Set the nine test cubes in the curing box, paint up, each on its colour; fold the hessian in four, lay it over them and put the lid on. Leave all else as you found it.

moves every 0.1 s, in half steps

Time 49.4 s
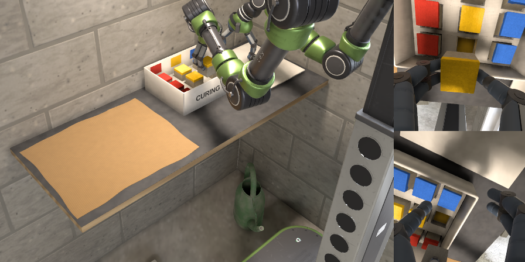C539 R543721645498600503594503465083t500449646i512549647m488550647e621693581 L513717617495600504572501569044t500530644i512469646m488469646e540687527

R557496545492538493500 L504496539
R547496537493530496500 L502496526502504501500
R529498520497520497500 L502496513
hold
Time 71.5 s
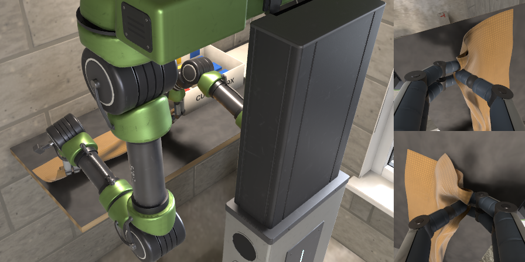C539 R481735555484598509586519453000t500502638i512512645m488511645e564696482 L415735495493598518462481590000t500503640i512492644m488493644e482696407

R563572433503500505500 L561572432506500502500
R560568434503500505500 L559568433506500502500
R557562437503500505500 L555564436506500502500
R547550448503500505500 L548550446506500502500
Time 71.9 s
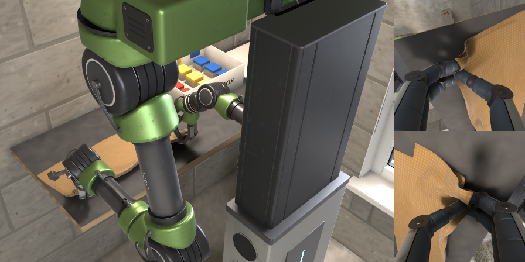C539 R491746544481598510586522453000t500502638i512512645m488511645e576692470 L425746484492597521462477590000t500503640i512492644m488493644e494692395

R537532460503500505500 L537534460
R523516476t500509495i500485493m500485493 L523516476504500501500t500487493i500513494m500513494
Rt500492503i500498499m500498499 Lt500504501i500499499m500499499
Rt500476506i500510501m500510501 L503502497t500519505i500487502m500486502
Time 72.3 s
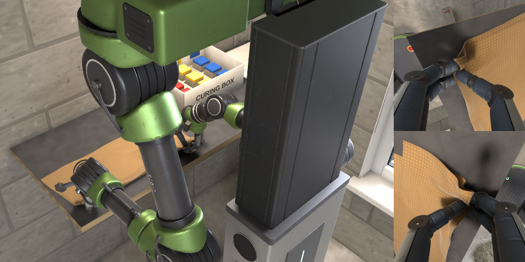C539 R495749540479597511585524453000t500499639i512512645m488511645e582690464 L429750480491597523462475589000t500505641i512491644m488491644e499690389

Rt500473507i500513501m500513501 Lt500522505i500484502m500483502
Rt500477505i500513502m500513502 Lt500519504i500485502
Rt500490502i500506501m500507501 Lt500509501i500493501m500493501
Rt500498500m500502500 Lt500503500
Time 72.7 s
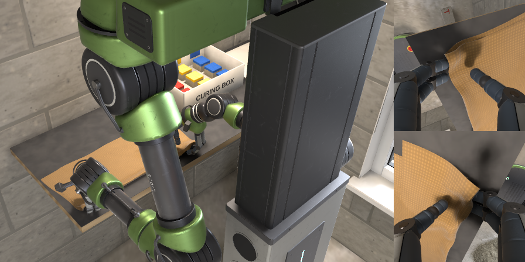C539 R495749540479597511585524453033t500474646i512524646m488524647e582690464 L429750480491597523462475589032t500526645i512476646m488476647e499690389

R501500498t500498500i500503500m500503500 L501500498t500503500i500497500m500497500
R514498484497498495500m500503500 L514498484494502498500m500497500
R529496465494494487500 L531496466487506496500i500497500m500497500
R541488455491490482500t500490500i500510500m500510500 L543488455481510494500t500510500i500490500m500490500
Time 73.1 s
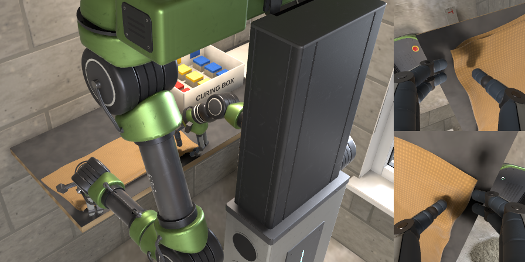C539 R498749536483598509587519454037t500472646i512527647m488527647e583689463 L432749477493598519463480591038t500528645i512473646m488473647e500689388

R544480452490486480500t500482500i500518500m500518500 L546478452479516493500t500518500i500482500m500482500
R534458461491478482500t500478500i500522500m500522500 L536456463481522494500t500522500i500478500m500478500
R519434475493468483500 L525436477483532494500
R493426489494462485500 L520428498484538497500t500508500
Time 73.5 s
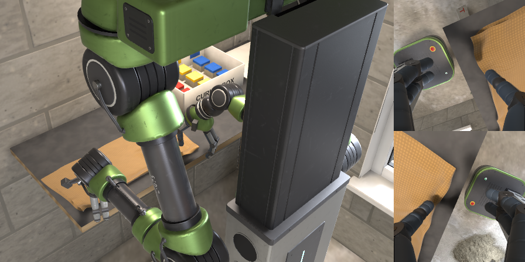C539 R503741530492600503594508466080t500451646i512548647m488548647e585688461 L438742471498600509476491597081t500550646i512452647m488452647e503688386

R469434498496458488500 L522436516486544497500
R439454505497456490500 L528456535490546499500
R415476509498454493500 L536474548494548498500
R397490512499452497500 L542486556496548499500
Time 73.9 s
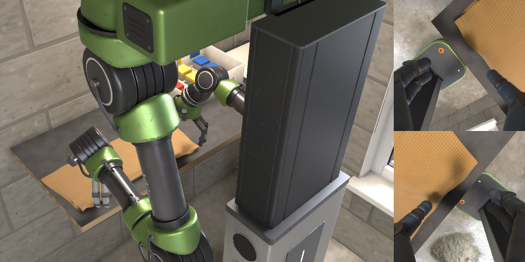C539 R493734531498600500600502492083t500449646i512550647m488550647e577693471 L443734476500600503504497600084t500551646i512450647m488450647e496691389

R391496511499452497500 L545494560498548499500
R389496511498452499500 L545498562498548499500
R388496513498452499500 L545498562500548500500
R388496513500452500500 L545496562500548500500
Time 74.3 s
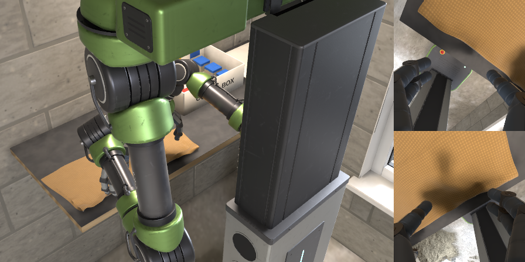C539 R473734533499600499598501521083t500449646i512550647m488550647e562696486 L451734487500600502532498595084t500551646i512450647m488450647e487693394

R388498513500452500500 L547496560500548500500
R389498511500454500500 L547496560498548499500
R389498511500454500500 L547496560498546499500
R391496510500454500500 L547496560498546499500
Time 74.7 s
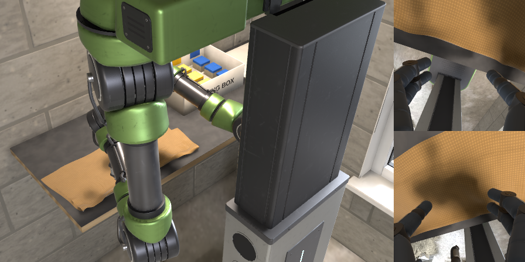C539 R454734535500600499588500547083t500449646i512550647m488550647e544695498 L458733498500600501557500582084t500551646i512450647m488450647e480696403

R393496510500454500500 L546498558500544500500
R410496510500460500500 L536498548500538500500
R432496507500470500500 L526498534500528500500
R461496504502482501500 L517498518
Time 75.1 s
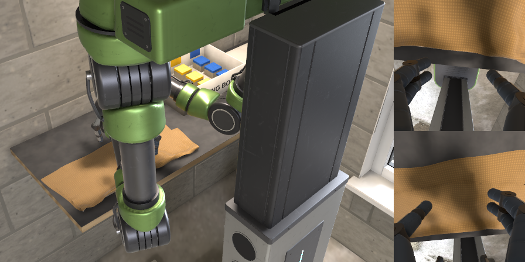C539 R439733537501600499575500566083t500449646i512550647m488550647e527690506 L464733506500600500573500568084t500551646i512450647m488450647e476696412

R481496500
R496498499
R501498498499500502500
hold
